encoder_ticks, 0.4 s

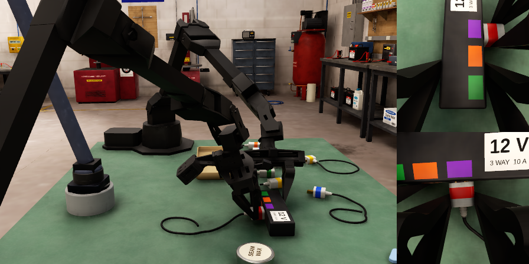R joints 62 32 85 -16 53 -116, 342 -39 18, 28 6 -96, 11 -99 -3, 24. L joints 46 32 92 45 34 106, 384 13 20, 4 -61 -79, -100 -6 -1, 45. Camera 318 -714 344, -11 96 -24, 99 11 -2
2751,2412,3019,1866,2649,731,24,2577,2414,3095,2561,2429,3255,45

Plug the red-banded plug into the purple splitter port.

2751,2408,3024,1870,2647,749,14,2580,2413,3096,2561,2430,3253,35
